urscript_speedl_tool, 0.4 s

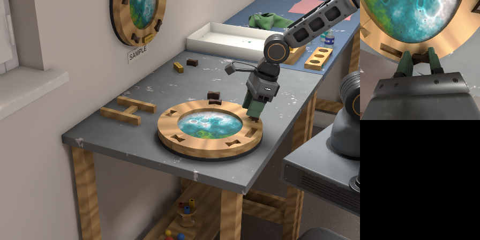R 201 677 1343, -31 95 -4, -14 0 99, 37. Base. Camera 749, 0 47 88, 100 1 0

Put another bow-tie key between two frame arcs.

speedl(in_tool([-0.009, 0.000, 0.026, -0.01, -0.02, 0.00]), a=5)
rq_move(183)
set_base([0.000, 0.000, 0.000])
